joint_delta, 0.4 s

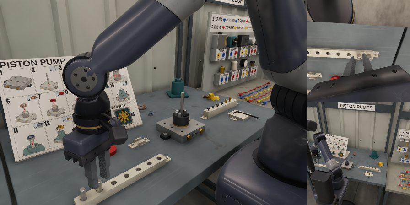R joints -57 40 89 0 51 37, 311 380 56, 0 0 -100, -34 94 0, 24. Torso joints 524. Base. Camera -19 519 352, 70 -62 -34, -66 -75 1

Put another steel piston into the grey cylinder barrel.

R501513502500485499476 B500500500
